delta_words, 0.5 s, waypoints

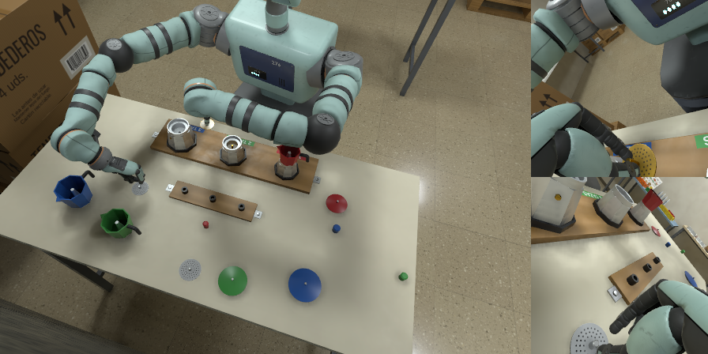R -348 790 495, 0 100 0, 100 0 -9, 7, tips 13 25 104, 13 53 106, 5 37 63. L -147 688 650, 1 100 1, 34 0 -94, 0, tips 13 -30 105, 14 -46 105, 5 -37 61. Base. Camera 821, 4 83 55, 100 -4 0

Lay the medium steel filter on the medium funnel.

R right 0 tipaway 0 open 1t500500500i500500500m500500500 L left 91 down 20 away 22 tipnear 1 tipleft 1t500499500i500502500m500500500 B500500500
